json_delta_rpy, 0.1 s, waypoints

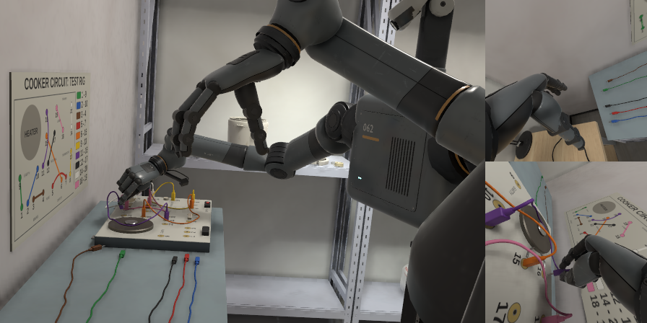R 560 -632 79, 62 -10 -78, 56 76 34, 0, tips 14 37 124, 24 56 126, 6 45 63, -14 43 56. L 547 183 372, 0 0 -100, -100 0 0, 96, tips 17 13 122, 29 -106 123, 6 -107 125, -18 -107 121. Base. Camera 769 811 468, -37 -91 -17, -93 36 8

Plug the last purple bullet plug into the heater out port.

{"right": {"position": {"x": -1.3, "y": -0.2, "z": -4.5}, "rotation": {"roll": 2.0, "pitch": -0.4, "yaw": 0.0}, "thumb": {"thumb_x": 4.6, "thumb_y": 12.8, "thumb_z": -3.2}, "index": {"index_x": -1.1, "index_y": -12.8, "index_z": -4.8}, "middle": {"middle_x": 0.0, "middle_y": -0.3, "middle_z": 0.6}, "ring": {"ring_x": 0.2, "ring_y": -0.8, "ring_z": 0.7}}, "left": {"position": {"x": -0.3, "y": 0.4, "z": 0.0}}, "base": {"forward": -0.3, "left": -0.1, "turn_left": 0.0}}
